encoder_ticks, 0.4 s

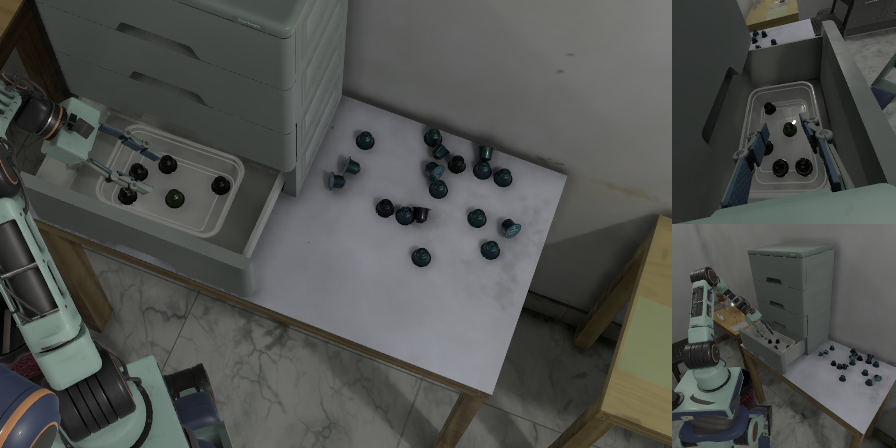R joints -6 45 -13 95 -34 72 -41, 440 -206 112, -43 -62 -65, -82 57 0, 56. Torso joints 285. Camera -463 -127 1925, 34 -18 -92, -40 -92 3
1975,2564,1895,3125,1662,2868,1583,56,285

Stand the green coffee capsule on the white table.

1979,2576,1896,3126,1661,2850,1589,56,285
